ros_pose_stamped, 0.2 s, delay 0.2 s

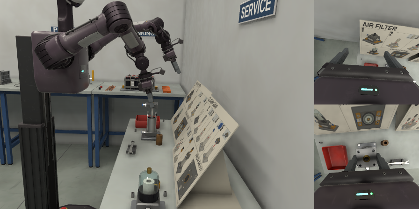R 471 0 178, 26 1 -96, 1 -100 -1, 57. L 611 253 323, 45 2 -89, 4 -100 0, 110. Base. Camera 485 -1217 462, 1 97 -23, 100 0 4
right_pose: {position: {x: 0.4713, y: -0.0003, z: 0.1780}, orientation: {x: -0.991, y: -0.005, z: -0.132, w: 0.005}}
right_gripper: {position: 0.0572}
left_pose: {position: {x: 0.6107, y: 0.2530, z: 0.3234}, orientation: {x: -0.972, y: -0.021, z: -0.233, w: 0.003}}
left_gripper: {position: 0.1100}
base: {forward: 0.0000, left: 0.0000, turn_left: 0.000}

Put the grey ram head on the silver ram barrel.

right_pose: {position: {x: 0.4710, y: -0.0006, z: 0.1665}, orientation: {x: -0.991, y: -0.005, z: -0.133, w: 0.005}}
right_gripper: {position: 0.0474}
left_pose: {position: {x: 0.6104, y: 0.2533, z: 0.3234}, orientation: {x: -0.972, y: -0.021, z: -0.234, w: 0.004}}
